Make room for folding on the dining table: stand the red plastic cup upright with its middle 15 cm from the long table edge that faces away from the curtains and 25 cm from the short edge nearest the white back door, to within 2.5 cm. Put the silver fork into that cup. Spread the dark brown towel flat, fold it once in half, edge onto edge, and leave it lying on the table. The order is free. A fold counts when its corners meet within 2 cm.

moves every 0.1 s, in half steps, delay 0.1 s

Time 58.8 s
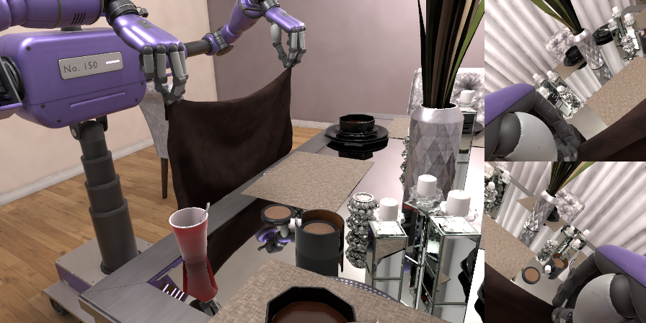C522 R444552505501600498585498448000t530573715i541597719m510594717r482575598l461573588e339492428 L549552654501600499423501564000t528426715i540410718m511404719r482425598l461426589e463527773

R581512442499500494500e510538492 L580516443496500495500
R580500439498500492500e509532494 L579500441495498492500
R580498439496500491500e516546493 L579498441495498490500
R580500439496502491500 L582502440495498490500
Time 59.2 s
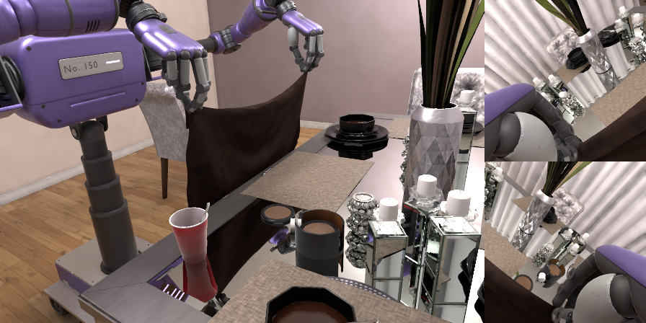C522 R462554492502600497586497449000t530573715i541597719m510594717r482575598l461573588e342497428 L567554641502600498423503564000t528426715i540410718m511404719r482425598l461426589e475525761

R583504438496502491500 L583506441495498490500m499512494e560494426
R585500439496502488500 L583504441495498490500e555488426
R579500441494500487500 L581500442494498487500
R580498439494500487500 L581498442494498487500
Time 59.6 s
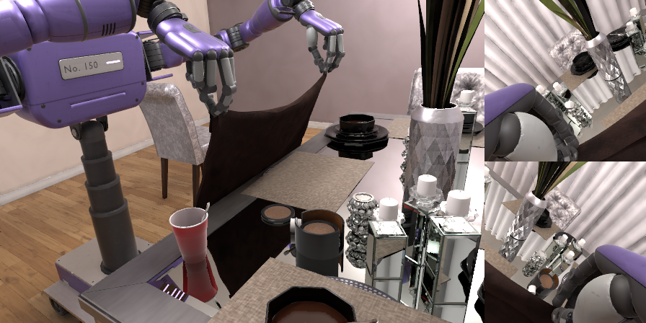C522 R478555481504600496586495448000t530573715i541597719m511594717r482575598l461573588e346501430 L584555629504600496423506564000t528426715i540410718m511404718r482425598l461426589e484523750

R582500440494502487500e529530511 L581504442496498488500
R583500438494502487500e533524516 L583504441496498488500
R582500440494502487500e536530518 L581502442494498487500
R580500439494502487500e537530520 L581500442494498487500
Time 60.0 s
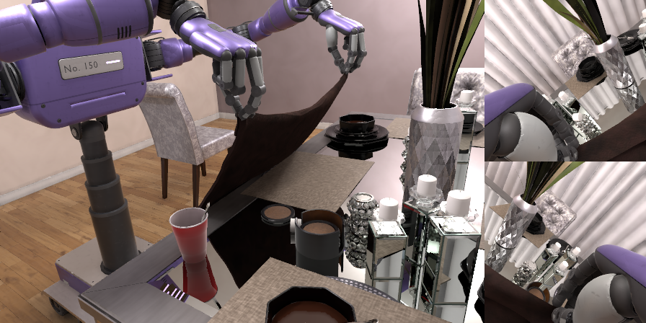C522 R499555466507599493585490449000t530573715i541597719m511594717r482575598l461573588e354504434 L604555614508599493424510564000t528426715i540410718m511404719r482425598l461426589e495521731

R579502441494500487500e540532523 L581504442494496487500
R571516445494500487500e540540520 L572520448496496488500
R558530456e536542518 L560532457
R528558477496502491500e524550508 L529560480
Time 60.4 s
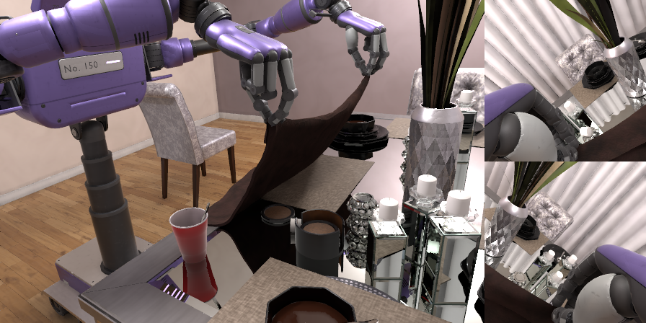C522 R515559454510599492585488449000t530573715i541597719m511594717r482575598l461573588e361507439 L621559602510599491424513564000t528426715i540410718m511404719r482425598l461426589e502521714

R502580497498502492500e510558495 L504584500500498493500e509530485
R486590510499502494500e500562488 L486594515500498496500e501542506
R475586517501500498500e501558491 L476586520500498500500e500542507
R461582525503500502500e503554492 L460586527501498503500
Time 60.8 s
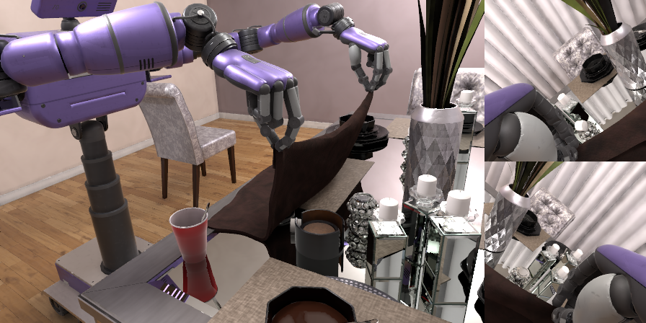C522 R514578455511599492585486449000t530573715i541597719m511594717r482575598l461573588e360517436 L619577604511599493424513563000t528426715i540410718m511404719r482425598l461426589e501527719

R455576531504500505500e500548493 L455578535502500504500
R448570538505500508500e499542494 L447570540503502507500
R445562539506500509500e496536495 L443562542504500509500
R443560540506498509500 L440560543504500509500
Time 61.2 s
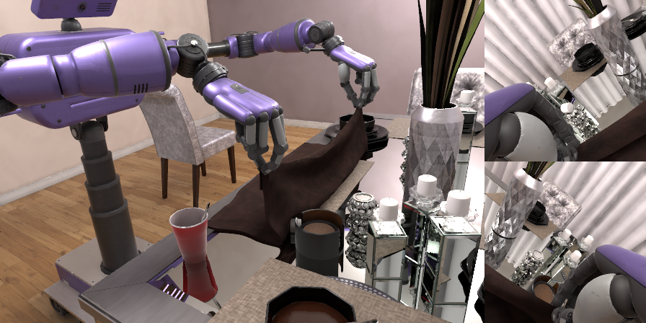C522 R505592462509599494585489448000t530573715i541597719m511594717r482575598l461573588e356522432 L610592610509599495423510563000t528426715i540410718m511404719r482425598l461426589e497531728

R444556538505500510500 L440556543505502508500
R443556540505500510500 L438556546505502508500
R449548541504498509500e503528499 L441550546504500509500
R450542535504500509500e504522500 L440544548505500510500
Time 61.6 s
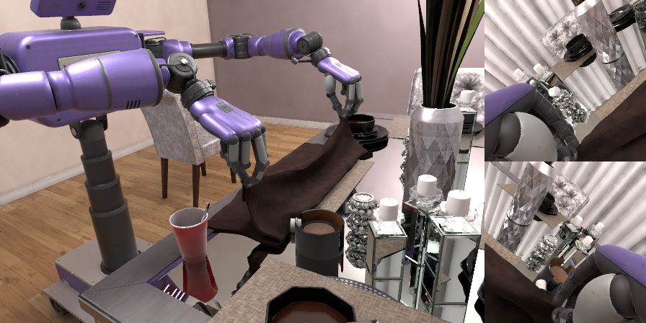C522 R491606471505600497585494448000t530573715i541597719m510594717r482575598l461573588e351529428 L596605621506600497423506563000t528426715i540410718m511404718r482425598l461426589e489535743

R455538531504500509500e505524503 L442540544e493510512
R465528526505500508500e507520504 L453532534503502507500e496500502
R474518519503500507500 L465522526502502508500
R483512508 L482516514
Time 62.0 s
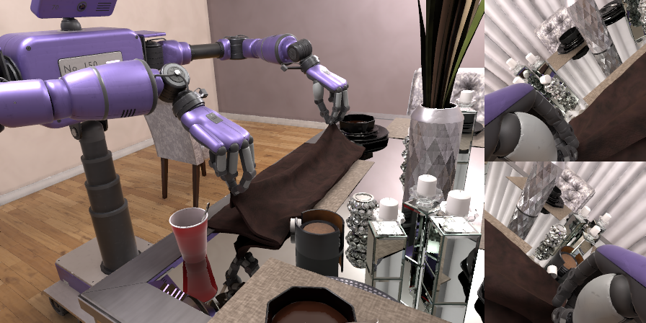C522 R484612477503600499585497447000t530573715i541597719m510594717r482575598l461573588e349531427 L586612627503600499423503564000t528426715i540410718m511404718r482425598l461426589e484535750

hold
L499498502502500504500
hold
L496498502
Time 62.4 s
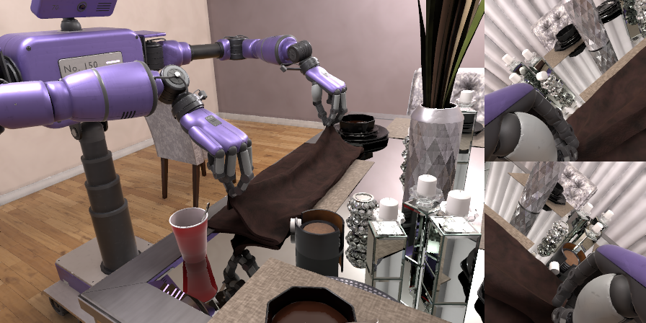C522 R483613477501600500585499448000t530573715i541597719m510594717r482575598l461573588e349532427 L585613628501600500423501564000t528426715i540410718m511404718r482425598l461426589e484535751

hold
R499498502502500501500
hold
hold
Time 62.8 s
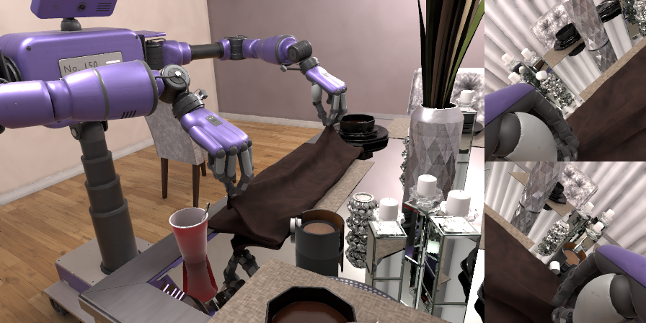C522 R483613477500600500585500448000t530573715i541597719m510594717r482575598l461573588e349532427 L584613629500600500423500564000t528426715i540410718m511404718r482425598l461426589e484535751

hold
hold
hold
hold
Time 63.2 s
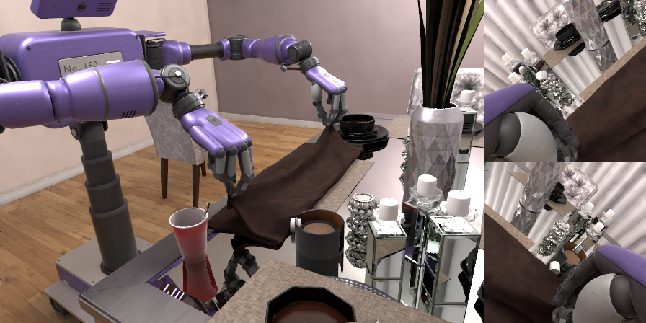C522 R483613477500600500585500448000t530573715i541597719m510594717r482575598l461573588e349532427 L584613629500600500423500564000t528426715i540410718m511404718r482425598l461426589e484535751

R494500501 L494498501
R482506498497500501500 L475506506
R469514497496500502500 L451516510
R460520496496500502500 L438524513
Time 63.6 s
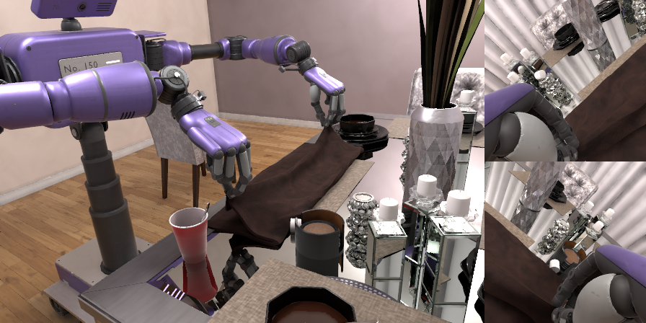C522 R481614477500600499585500448000t530573715i541597719m510594717r482575598l461573588e349532426 L581615629500600500423500564000t528426715i540410718m511404718r482425598l461426589e483535752

R458522495495500504500 L435524514
R457526494 L433528513
R454530495497500505500 L438530513
R456536499497500505500e493514496 L448534515
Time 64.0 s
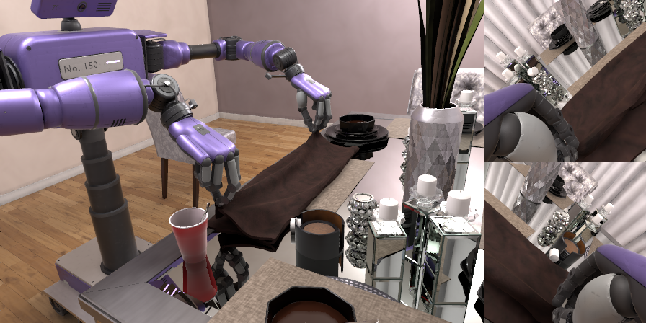C522 R470621475498600496585499448000t530573715i541597719m510594717r482575598l461573588e343535423 L566622632502600500423502563000t528426715i540410718m511404718r482425598l461426589e475536761

R468536506497500505500e502516501 L464538513
R489534503e509522505 L485538505
R509532494499500502500 L505534496501500503500i498508497
R516532489497500498500 L510528492497500498500
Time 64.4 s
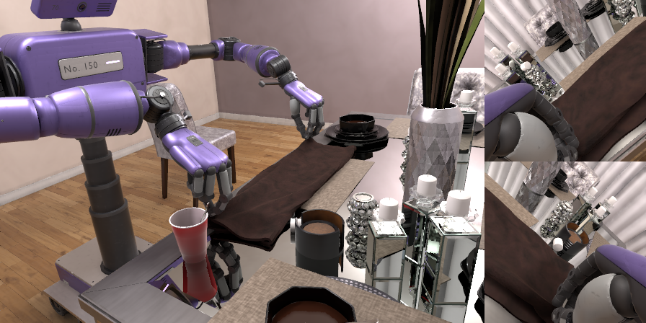C522 R467629475497600494585499448000t530573715i541597719m510594717r482575598l461573588e342538423 L562630633501600500423501564000t528426715i540409718m511404718r482425598l461426589e474537762

R512526491494500494500 L508524491494500494500
R507518497492500490500 L504518498492500490500
R504514498493500489500 L501514498493500489500
R501518498493500489500 L500516500493500489500
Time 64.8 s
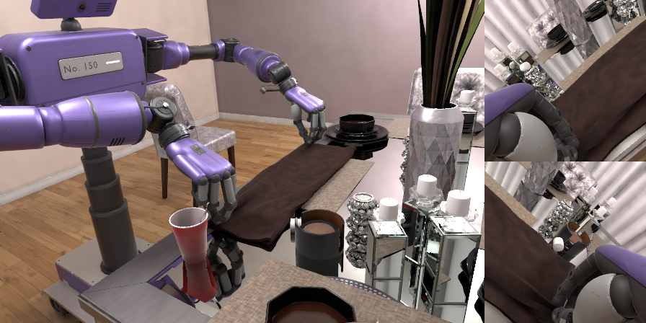C522 R470634473503599489585492448000t530573715i541597719m510594717r482575598l461573588e342542423 L564634631507600495423508564000t528426715i540410718m511404718r482425598l461426589e473538763

R501516498493500489500l500500501 L500516500493500489500i499507497m499512495
R500508500494500491500t499510496i499493497m500498498r500499503l501499503 L499508502494500491500t501490496i500501499m500506497r500501503l501501503
R500502500494500494500t497493500i500505499m500509500r500498507l501498505 L499502502494500491500t499508500i500492500m500494499r500502507l502504508
R500502500494500494500t497480502i500513500m500517502r501494512l502496512e507508504 L502500501494500491500t498522503i502482502m500485501r501506512l502506510
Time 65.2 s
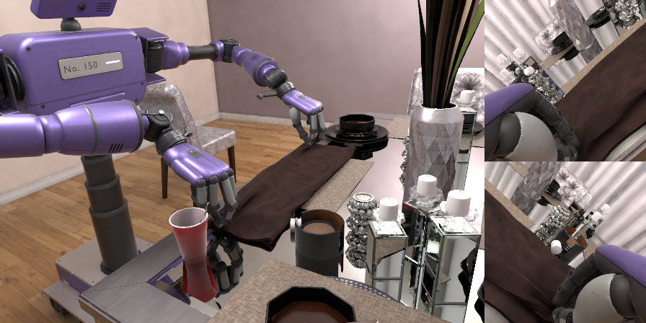C522 R471635472510598485584484449000t529572715i541599718m511596717r482574602l461572592e341545423 L565636630514599490424517563000t528426715i541407717m511402718r482426602l462428593e471538765

R500500500495500492500t497478503i500514501m501517503r500497513l501498507 L500500500495500492500t498524503i501483502m500484501r500503512l501503510
R500498500495500492500t498480503 L499498502494500494500t499521503i501483502r500501508
R500498500494500494500t499486502i500503500m500502500r500500504l501500503 L499500502494500494500t499516501i500494500m500498500r500500504l501500503
R500502500494500494500t499490502r500500502l501500503 L499502502495500492500t499512501i500499500r500500503l501500502
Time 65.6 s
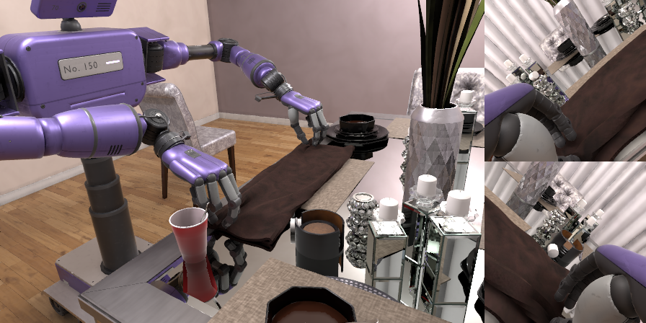C522 R472635471515597481583477449035t527551717i541612719m511613720r483570614l462569600e341546423 L566635629519597486425524562035t527448717i542386719m511387719r483430614l462432603e469538767

R499502502495500492500t499492501l500500503 L499502502495500492500t499510501
R499502502494500491500t499494501l500499502 L499502502494500491500t499508502
R500502500493500493500t500495501l501499502 L499502502494500491500
R500502500494500494500t500497501 L499502502494500491500t499505502
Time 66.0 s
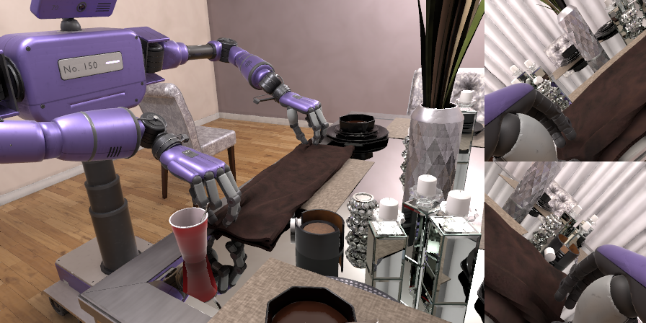C522 R473634471521595477582470451039t526547718i541612719m511612719r483570616l462568604e341548423 L566634629525595483427530561038t526453717i542388719m511388719r483430616l463432604e468538769

R501500498494500494500t500499501 L500500500495500492500t499503501
R501484498496500495500t500501500i500499500e505498503 L500484500t499502501
R501464498498500499500t500501500e504482500 L502466501t499501501
R501446498504500505500t500502500e504468498 L503448502502500504500t500499501
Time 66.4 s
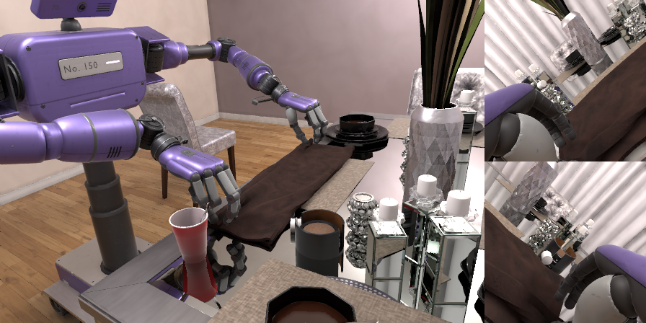C522 R474630471524594475581466451038t526548718i541612719m511612719r483570616l463568604e341546423 L567630628528594481428534560040t526455719i542388719m511388719r483430616l463432604e466537770

R500440500509500512500t500503500 L501442503509500512500t500496500
R500448500513500520500t500503499 L500446500513500520500t500495499
R499456502516500524500 L499456497517500522500t500496499
R498462503517500525500t500501500 L497464498517500522500e554500447
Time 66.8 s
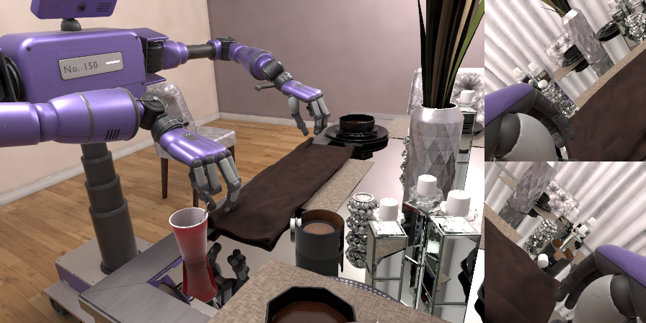C522 R473620471511598484584482449035t526551718i541612719m511612719r483570616l463568604e341537422 L566620629515598489424519562035t526450718i542388719m511388719r483430616l463432604e469536767

R499466502517500522500 L496466500517500522500
R500472500513500517500 L497468501514500518500
R497480501508500510500 L496478500510500514500
R498488503502500504500
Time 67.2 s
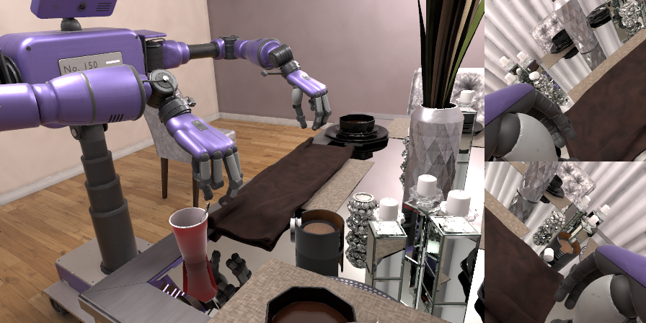C522 R472615472497600494585500448034t526551718i541612719m511612719r483570616l463568604e343532423 L565615630502600499423502563035t526449718i542388719m511388719r483430616l463432604e475535762

R498494503500500500500 L497494501502500501500
hold
hold
hold
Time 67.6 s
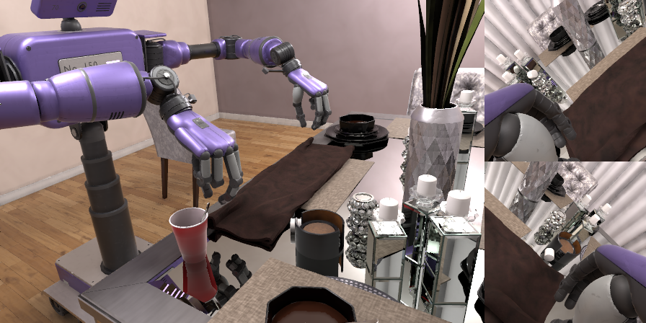C522 R472614472496600494585501448034t526551718i541612719m511612719r483570616l463568604e344531423 L565614630500600500423500563035t526449718i542388719m511388719r483430616l463432604e476535760

hold
R496474502e509492505 L499476502
R496452502t500498500i500503501m500502500e507478504 L496452502t500501499i500498500m500498500
R492430505e505474503 L492430505
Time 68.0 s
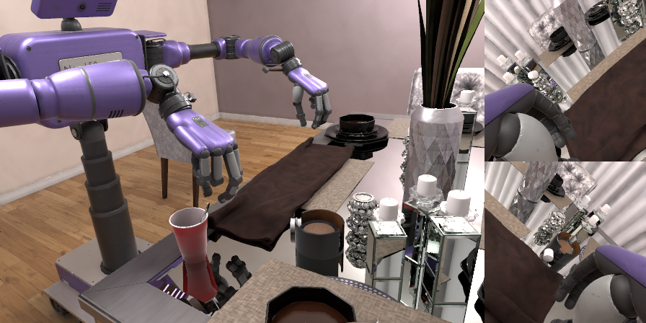C522 R472611472496600494585500448034t526551718i541612719m511612719r483570616l463568604e343530423 L565612630500600500423500563035t526449718i542388719m511388719r483430616l463432604e476535760

R486426510t500497500i500504500m500504500e505476503 L488426509t500503500i500496500m500496500
R482428514t500494500i500506500m500506500e502476504 L480428513t500506500i500494500m500494500e511486490
R475434517t500497500i500502500m500503500e502476504 L474432519t500505500i500496500m500496500
R475442517t500494500i500506500m500506500e504476505 L475440517t500507500i500494500m500494500
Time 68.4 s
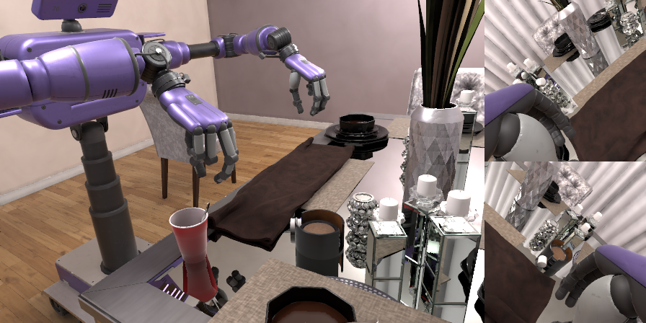C522 R468594475497600494585499448047t526545718i541618720m511618719r483570616l463568604e341520423 L561594632501600500423501563047t526455717i542381719m511381719r483430616l463432604e473531763

R479464515 L479462515
R491484506 L493484507
R496496502
hold
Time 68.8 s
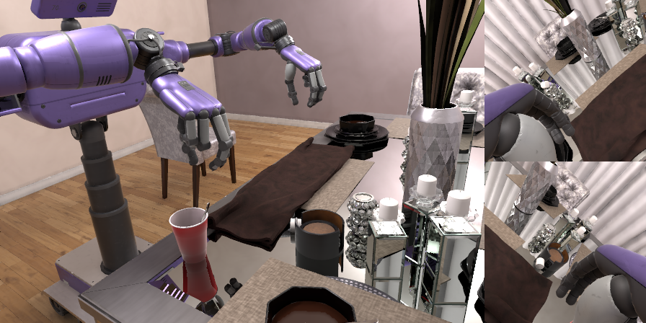C522 R466589476497600494585500448055t526542718i541623720m511623719r483570616l463568604e340517423 L559589634501600500423501563055t526459717i542377719m511377719r483430616l463432604e472531765

hold
hold
hold
hold
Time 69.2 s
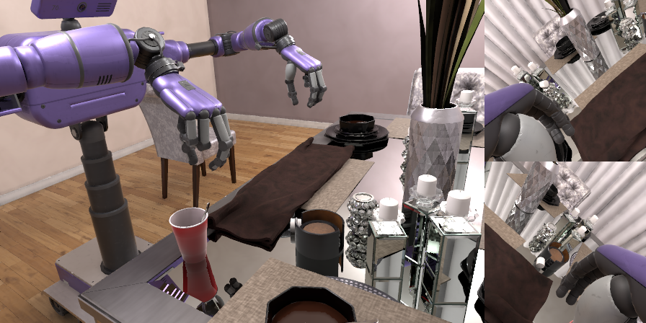C522 R466589476496600494585500448055t526541718i541623720m511623719r483570616l463568604e341517423 L559589634500600500423500563055t526459717i542377719m511377719r483430616l463432604e472531764

hold
hold
hold
hold
